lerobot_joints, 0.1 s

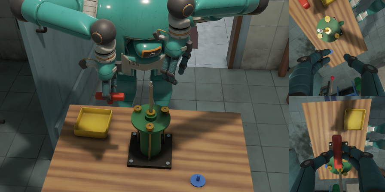R joints 144 62 -95 97 -62 88 68, 498 -122 285, -1 -1 -100, -100 10 0, 15, tips 0 -15 143, 12 18 146, -12 18 146. L joints 145 55 -85 84 -60 102 -157, 504 89 366, -1 1 -100, -78 63 1, 33, tips 0 26 145, 12 -25 147, -12 -25 147. Torso joints 372. Base. Camera 1347 -26 1049, -74 1 -67, 3 100 -1
{"right_j1.pos": 143.6, "right_j2.pos": 62.3, "right_j3.pos": -95.2, "right_j4.pos": 97.3, "right_j5.pos": -61.6, "right_j6.pos": 88.3, "right_j7.pos": 67.6, "right_grip.pos": 12, "right_thumb_x.pos": 0.0, "right_thumb_y.pos": -14.7, "right_thumb_z.pos": 143.4, "right_index_x.pos": 11.5, "right_index_y.pos": 17.6, "right_index_z.pos": 145.9, "right_middle_x.pos": -11.5, "right_middle_y.pos": 17.6, "right_middle_z.pos": 145.9, "left_j1.pos": 145.4, "left_j2.pos": 54.9, "left_j3.pos": -84.9, "left_j4.pos": 83.6, "left_j5.pos": -60.1, "left_j6.pos": 101.5, "left_j7.pos": -156.8, "left_grip.pos": 26, "left_thumb_x.pos": 0.0, "left_thumb_y.pos": 25.8, "left_thumb_z.pos": 145.2, "left_index_x.pos": 11.5, "left_index_y.pos": -24.6, "left_index_z.pos": 146.6, "left_middle_x.pos": -11.5, "left_middle_y.pos": -24.6, "left_middle_z.pos": 146.6, "t1.pos": 372.2, "forward.pos": 0.0, "left.pos": 0.0, "turn_left.pos": 0.0}

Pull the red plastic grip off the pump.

{"right_j1.pos": 139.0, "right_j2.pos": 67.6, "right_j3.pos": -97.8, "right_j4.pos": 103.8, "right_j5.pos": -66.3, "right_j6.pos": 83.0, "right_j7.pos": 66.7, "right_grip.pos": 0, "right_thumb_x.pos": 0.0, "right_thumb_y.pos": 20.9, "right_thumb_z.pos": 118.8, "right_index_x.pos": 11.5, "right_index_y.pos": -15.5, "right_index_z.pos": 128.8, "right_middle_x.pos": -11.5, "right_middle_y.pos": -15.5, "right_middle_z.pos": 128.8, "left_j1.pos": 146.8, "left_j2.pos": 47.5, "left_j3.pos": -85.0, "left_j4.pos": 78.6, "left_j5.pos": -59.5, "left_j6.pos": 100.2, "left_j7.pos": -157.5, "left_grip.pos": 28, "left_thumb_x.pos": 0.0, "left_thumb_y.pos": 26.6, "left_thumb_z.pos": 145.4, "left_index_x.pos": 11.5, "left_index_y.pos": -25.5, "left_index_z.pos": 146.8, "left_middle_x.pos": -11.5, "left_middle_y.pos": -25.5, "left_middle_z.pos": 146.8, "t1.pos": 371.8, "forward.pos": 0.0, "left.pos": -0.2, "turn_left.pos": 0.0}
